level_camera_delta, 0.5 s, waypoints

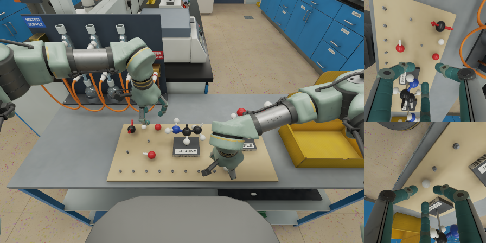R 164 557 295, 23 96 18, -15 -15 98, 38, tips 0 -27 147, 23 13 147, -23 14 147. L -116 457 440, 0 100 9, -68 -7 73, 48, tips 0 32 146, 28 -16 147, -28 -16 146. Base. Head 0 48. Camera 1391, 0 75 66, 100 0 0

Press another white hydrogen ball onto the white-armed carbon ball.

R500500500500500500501t500500500i500500500m500500500 L395591531536425517499i500500500m500500500 B500500500
